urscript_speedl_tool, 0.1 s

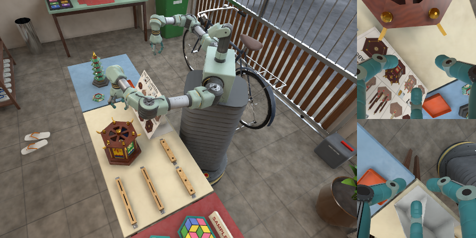R -112 936 1487, 0 100 0, 70 0 -71, 34, tips 0 -25 146, 21 12 147, -22 12 146. L -285 949 910, 0 100 0, -91 -1 -41, 59, tips 0 38 147, 33 -19 147, -33 -19 147. Base. Camera 1241, 5 76 65, 100 -7 0

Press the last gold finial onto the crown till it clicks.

speedl(in_tool([0.000, 0.000, 0.000, 0.00, 0.00, 0.00]), a=5) # right
rq_move(194) # right
set_thumb([0.000, 0.000, 0.000]) # right
set_index([0.000, 0.000, 0.000]) # right
set_middle([0.000, 0.000, 0.000]) # right
speedl(in_tool([-0.137, -0.181, 0.027, 0.00, 0.00, 0.00]), a=5) # left
rq_move(147) # left
set_thumb([0.000, 0.000, 0.000]) # left
set_index([0.000, 0.000, 0.000]) # left
set_middle([0.000, 0.000, 0.000]) # left
set_base([0.000, 0.000, 0.00])
